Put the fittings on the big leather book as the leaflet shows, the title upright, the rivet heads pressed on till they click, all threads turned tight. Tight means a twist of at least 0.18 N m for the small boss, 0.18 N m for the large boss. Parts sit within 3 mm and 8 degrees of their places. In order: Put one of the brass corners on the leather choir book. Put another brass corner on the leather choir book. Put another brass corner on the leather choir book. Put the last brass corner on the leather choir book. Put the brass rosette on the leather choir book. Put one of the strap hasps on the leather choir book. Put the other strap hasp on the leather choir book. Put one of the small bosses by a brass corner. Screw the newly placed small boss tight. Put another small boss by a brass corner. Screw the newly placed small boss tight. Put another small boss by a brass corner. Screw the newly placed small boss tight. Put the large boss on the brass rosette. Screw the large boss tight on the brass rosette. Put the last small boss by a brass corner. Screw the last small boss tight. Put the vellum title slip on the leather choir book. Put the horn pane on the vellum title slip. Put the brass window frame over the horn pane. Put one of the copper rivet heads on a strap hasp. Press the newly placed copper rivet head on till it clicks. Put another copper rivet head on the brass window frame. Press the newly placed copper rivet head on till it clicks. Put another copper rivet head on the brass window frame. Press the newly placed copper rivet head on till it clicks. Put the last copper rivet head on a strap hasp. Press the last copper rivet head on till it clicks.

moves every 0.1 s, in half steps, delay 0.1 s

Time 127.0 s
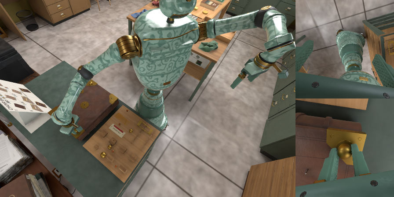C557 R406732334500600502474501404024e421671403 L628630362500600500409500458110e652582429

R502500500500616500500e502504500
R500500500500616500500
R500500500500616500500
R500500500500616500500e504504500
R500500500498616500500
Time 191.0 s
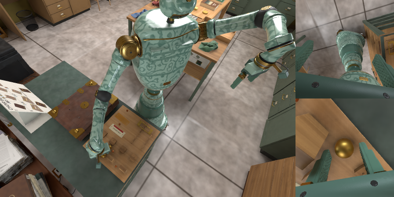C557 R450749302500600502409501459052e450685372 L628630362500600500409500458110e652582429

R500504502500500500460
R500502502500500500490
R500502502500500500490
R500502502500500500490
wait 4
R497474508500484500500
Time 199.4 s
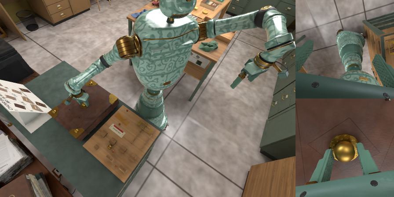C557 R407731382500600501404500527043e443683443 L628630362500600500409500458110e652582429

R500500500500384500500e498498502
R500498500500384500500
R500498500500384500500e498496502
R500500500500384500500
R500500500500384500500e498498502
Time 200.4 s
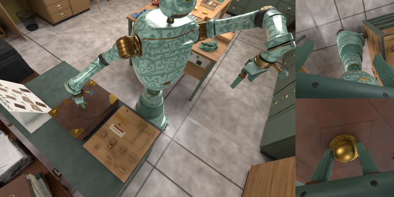C557 R407731382500600501543501410043e441681445 L627630362500600500409500458110e652582429

R500500500500384500500e498498502
R500500500500388500500
R500500500500416500500
R500500502500450500460e502500502
R500498502498476500460
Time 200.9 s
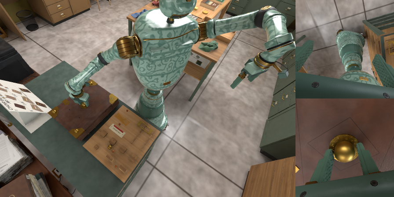C557 R407731382500600502598501480043e440680445 L627630362500600500409500458110e652582429

R500498500498492500464
R500498500500500500500
R500498500500510500500
R500498500500550500500
R500498500500592500500e502504496
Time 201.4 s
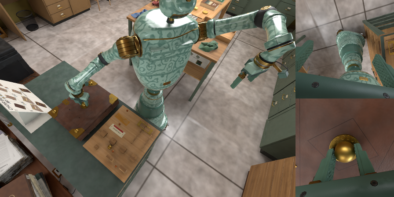C557 R407731382500600501598501479035e441680445 L627630362500600500409500458110e652582429

R500498500500612500500
R500498500500616500500e504506496
R500498500500616500500
R500498500500616500500e504506496
R500498500500616500500
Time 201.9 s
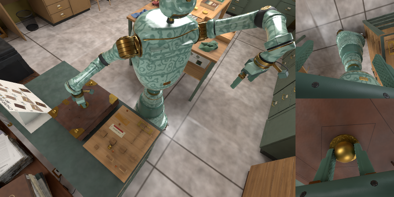C557 R407731382500600501541502409035e441681445 L627630362500600500409500458110e652582429

R500498500500616500500e504506496
R500498500500616500500
R500498500500616500500e504504496
R500498502500616500500
R500498502500616500500e504506496
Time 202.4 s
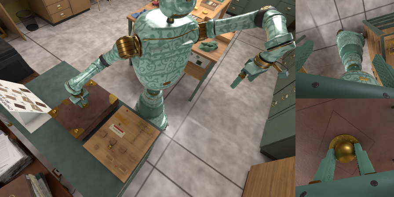C557 R408731382500600502431501428035e442682444 L627630362500600500409500458110e652582429

R500498502500616500500
R500498500500616500500e504506496
R500500500500616500500
R500500500500616500500e506506497
R500500502500616500500
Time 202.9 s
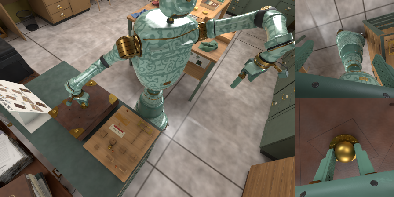C557 R407731382500600501404500528035e443683443 L627630362500600500409500458110e652582429

R500500502500618500500e508508497
R500500502500616500500
R500500500500616500500e507508495
R500500500500616500500
R500500500500616500500e509508495
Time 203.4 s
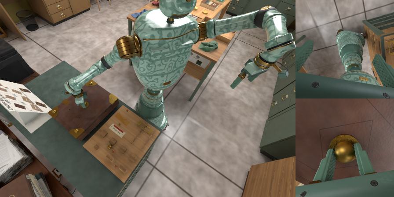C557 R407731382500600501480499598035e445685442 L628630362500600500409500458110e652582429

R500500500500616500500
R500500500500612500500e509508495
R500500500500584500500
R500500500500550500500
R500500500500524500500
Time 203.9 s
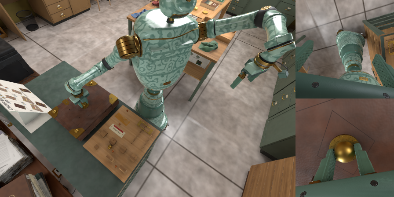C557 R407731382500600501566499575035e447687441 L628630362500600500409500458110e652582429

hold
hold
R500498500500500500510
R500498500500500500508
hold
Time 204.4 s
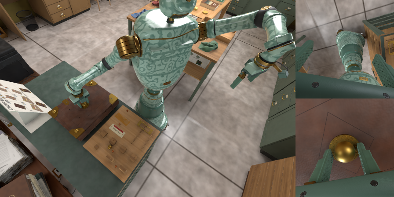C557 R407731382500600501571499570045e446687441 L627630362500600500409500458110e652582429

hold
R500500500500492500500
R500500500500452500500e502500500
R500500502500408500500
R500500502500388500500e495496505
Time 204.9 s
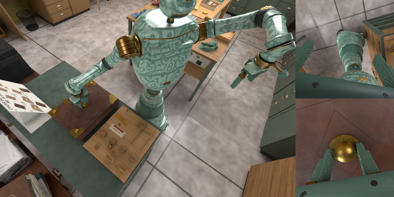C557 R407731382500600501552499586043e446686441 L627630362500600500409500458110e652582429

R500500500500384500500
R500498500500384500500e496496504
R500498500500384500500
R500500500500384500500e496496502
R500500500500382500500
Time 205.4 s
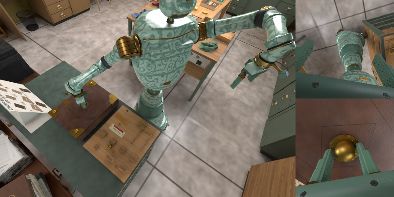C557 R407731382500600501449499586043e445685442 L628630362500600500409500458110e652582429

R500500500500384500500e496496504
R500500502500384500500
R500500502500384500500e498496502
R500500500500384500500
R500500500500384500500e498496502
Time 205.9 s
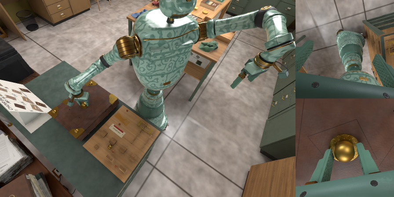C557 R407731382500600501400500505043e443683443 L628630362500600500409500458110e652582429

R500498500500384500500
R500498500500384500500e498498502
R500500500500384500500
R500500500500384500500e498498504
R500498502500384500500
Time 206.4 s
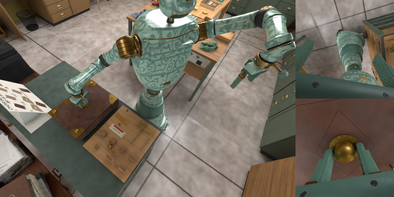C557 R408731382500600502449502414043e442682444 L628630362500600500409500458110e652582429

R500500502500384500500e500496504
R500500500498384500500
R500500500498384500500e500498502
R500500500500384500500
R500500500500384500500e498498502
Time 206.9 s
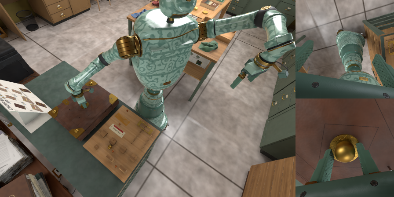C557 R407731382500600501561501421043e441681445 L627630362500600500409500458110e652582429

R500498500500388500500
R500498500500416500500
R500500502500450500460
R500500500498476500460e506504501
R500500500498492500465
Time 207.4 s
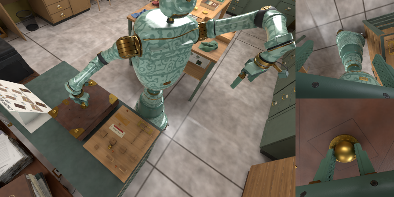C557 R407731382500600502599501485035e440679446 L628630362500600500409500458110e652582429

R500500500500500500500
R500500500500510500500
R500500500500550500500
R500500500500592500500e504506498
R500500500500612500500
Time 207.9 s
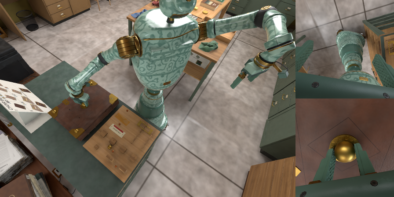C557 R407731382500600501593501462035e440679445 L628630362500600500409500458110e652582429

R500500500500616500500e506508497
R500500500500616500500
R500500500500616500500e506506497
R500500500500616500500
R500500500500616500500e507508495
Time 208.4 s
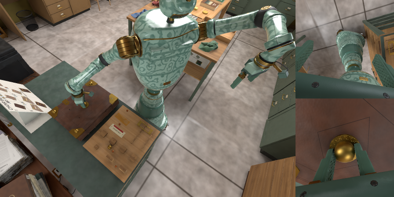C557 R407731382500600502510502401035e442681445 L627630362500600500409500458110e652582429

R500500500500616500500
R500500500500616500500e506508497
R500500500500616500500
R500500500500616500500e506506497
R500500500500616500500
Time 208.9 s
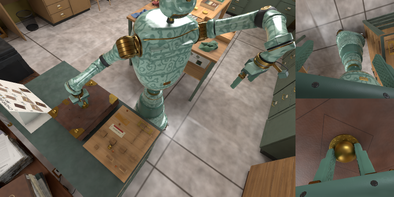C557 R407731382500600502417501445035e443682444 L627630362500600500409500458110e652582429

R500500500500616500500e506508497
R500500500500616500500
R500500500500616500500e508508497
R500500500500616500500
R500500500500618500500e508508497
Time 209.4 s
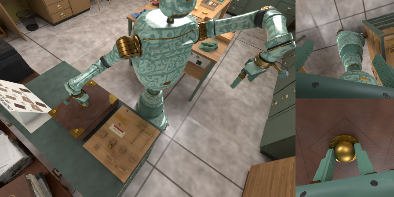C557 R407731382500600502412499548035e444684443 L627630362500600500409500458110e652582429

R500500500500618500500
R500500500500616500500e509508495
R500500500500616500500
R500500500500616500500e509508495
R500500500500616500500
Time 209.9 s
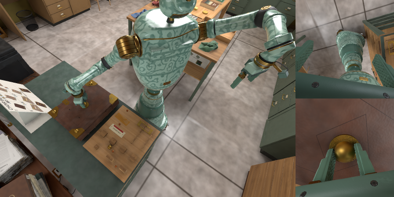C557 R407731382500600501502499600035e446685442 L627630362500600500409500458110e652582429

R500500500500610500500e509510495
R500500500500584500500
R500500500500552500500
R500500500500524500500
hold
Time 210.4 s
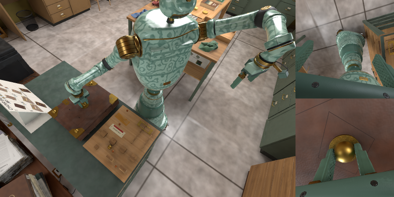C557 R407731382500600501570499571035e447687441 L628630362500600500409500458110e652582429

hold
R500500500500500500510
R500500500500500500508
hold
hold
